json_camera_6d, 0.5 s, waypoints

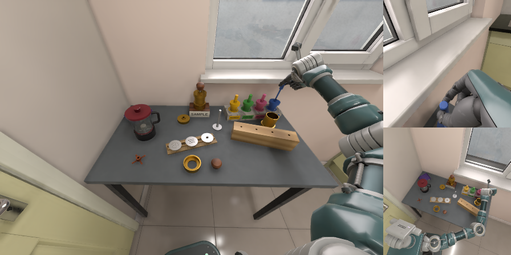R 489 -230 676, -15 13 98, 97 -18 17, 5, tips 15 31 124, 16 59 125, 6 44 68, -10 42 60, -22 40 55. Base. Head -13 44. Camera 515, 0 -72 -70
{"arm": {"position": [0.489, -0.230, 0.676], "rotation": [-0.196, -0.976, 0.099, 0.969, -0.178, 0.171], "gripper": 0.005, "thumb": [0.015, 0.031, 0.124], "index": [0.016, 0.059, 0.125], "middle": [0.006, 0.044, 0.068], "ring": [-0.010, 0.042, 0.060], "little": [-0.022, 0.040, 0.055]}, "base": [0.000, 0.000, 0.000], "head": [-0.226, 0.769]}

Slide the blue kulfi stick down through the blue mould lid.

{"arm": {"position": [0.489, -0.221, 0.685], "rotation": [-0.202, -0.974, 0.107, 0.969, -0.182, 0.166], "gripper": 0.000, "thumb": [0.015, 0.035, 0.123], "index": [0.016, 0.055, 0.124], "middle": [0.006, 0.044, 0.068], "ring": [-0.010, 0.041, 0.061], "little": [-0.022, 0.040, 0.054]}, "base": [0.000, 0.000, 0.000], "head": [-0.226, 0.769]}
